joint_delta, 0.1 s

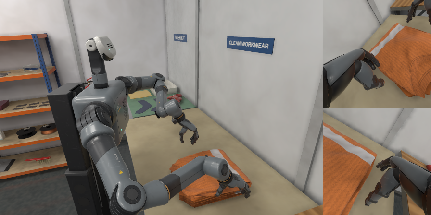R joints 30 53 -48 102 43 -50 41, 604 -181 95, -7 15 -99, 97 22 -4, 96, tips 17 -11 123, 29 105 124, 6 105 125, -18 105 121. L joints 62 66 -82 140 40 -80 97, 444 96 190, -15 0 -99, -99 -7 15, 40, tips 17 -18 123, 26 -75 124, 6 -75 124, -15 -75 121. Torso joints 733. Base. Camera 356 -856 791, -4 92 -38, 100 2 -6

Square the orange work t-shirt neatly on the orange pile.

R489486497478485528499500t500500500i500500500m500499500r500500500 Lt500500500i500500500m500500500r500500500 B500500500
